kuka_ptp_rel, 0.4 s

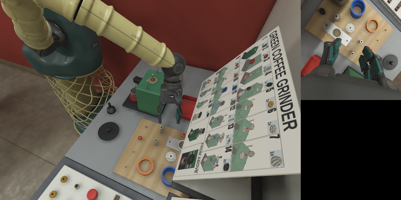R joints 138 24 20 99 -62 -56 111, 795 -325 936, 9 -29 -95, -94 -34 2, 63. Torso joints 558. Camera 879 -715 1491, -26 61 -75, 93 37 -2

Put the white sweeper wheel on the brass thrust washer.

PTP_REL {A1 -6.01, A2 -1.76, A3 -4.68, A4 -4.31, A5 -5.70, A6 4.65, A7 4.34}
